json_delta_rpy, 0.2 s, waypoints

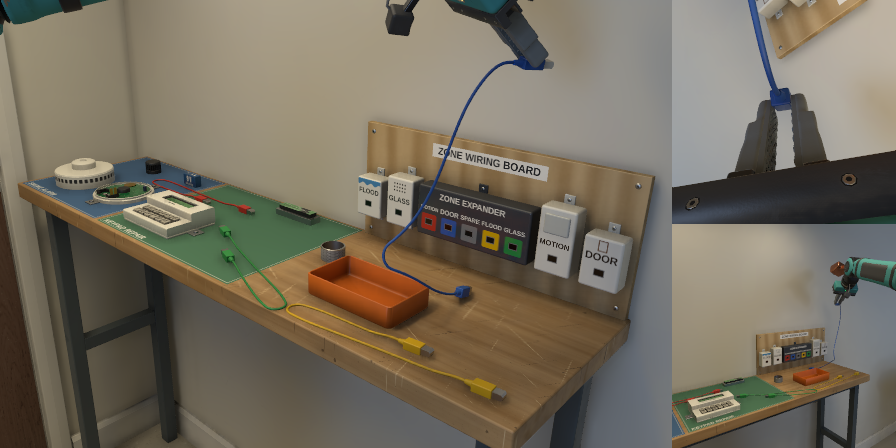R 599 -520 372, 55 -48 -68, 73 68 10, 13. Camera -162 -640 447, 85 39 -36, 43 -91 1

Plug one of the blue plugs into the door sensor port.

{"arm": {"position": {"x": -53.7, "y": -3.1, "z": -40.0}, "rotation": {"roll": -1.9, "pitch": 0.9, "yaw": 9.0}, "grip": 0.00}}
